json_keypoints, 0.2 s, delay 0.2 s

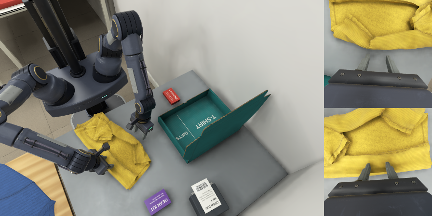R 522 -76 24, -9 33 -94, 97 24 -1, 44. L 477 120 34, 6 -25 -97, -97 -24 0, 48. Base. Camera 887 -8 985, -43 27 -86, 53 85 0
{"right": {"points": [532.0, -115.8, 136.7, 490.3, -83.7, 24.2, 552.8, -68.5, 23.7]}, "left": {"points": [470.1, 150.6, 150.1, 444.7, 112.0, 34.3, 510.3, 128.5, 34.2]}, "base": [0.0, 0.0, 0.000]}

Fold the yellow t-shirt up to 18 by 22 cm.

{"right": {"points": [532.1, -116.0, 129.9, 490.7, -83.9, 17.3, 553.1, -68.7, 17.0]}, "left": {"points": [470.7, 149.0, 142.6, 445.3, 110.4, 26.8, 510.9, 127.0, 26.6]}}
